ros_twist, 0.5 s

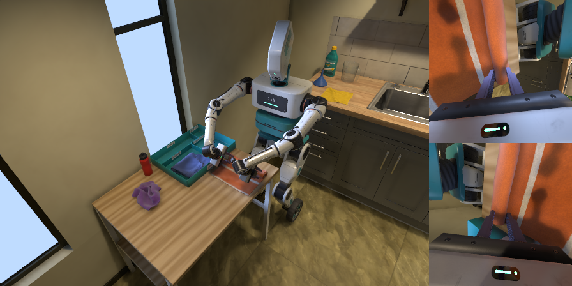R 420 -109 37, -69 0 -73, 73 0 -69, 34. L 420 101 35, -69 1 -73, -73 0 69, 34. Base. Camera 1356 675 1132, -56 -55 -62, -65 75 -7

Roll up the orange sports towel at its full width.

right_twist: {linear: {x: 0.015, y: 0.001, z: 0.028}, angular: {x: -0.01, y: -0.36, z: 0.00}}
right_gripper: {position: 0.041}
left_twist: {linear: {x: 0.017, y: -0.002, z: 0.028}, angular: {x: 0.00, y: -0.36, z: 0.01}}
left_gripper: {position: 0.042}
cmd_vel: {linear: {x: 0.000, y: 0.000}, angular: {z: 0.000}}
